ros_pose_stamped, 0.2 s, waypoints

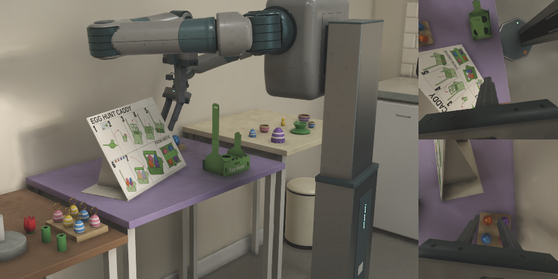R 751 -206 112, 11 44 -89, 97 -24 0, 54. L 447 104 311, 0 0 -100, -98 22 0, 0. Base. Camera -635 1585 661, 53 -81 -26, -84 -55 0
right_pose: {position: {x: 0.7512, y: -0.2060, z: 0.1120}, orientation: {x: -0.765, y: -0.601, z: -0.182, w: 0.144}}
right_gripper: {position: 0.0540}
left_pose: {position: {x: 0.4466, y: 0.1041, z: 0.3114}, orientation: {x: -0.625, y: 0.781, z: -0.001, w: 0.000}}
left_gripper: {position: 0.0000}
base: {forward: 0.0000, left: 0.0000, turn_left: 0.000}

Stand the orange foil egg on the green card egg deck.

right_pose: {position: {x: 0.7517, y: -0.2069, z: 0.0977}, orientation: {x: -0.765, y: -0.601, z: -0.182, w: 0.144}}
left_pose: {position: {x: 0.4463, y: 0.1041, z: 0.3114}, orientation: {x: -0.625, y: 0.781, z: -0.002, w: 0.001}}
base: {forward: -0.0002, left: -0.0001, turn_left: 0.000}
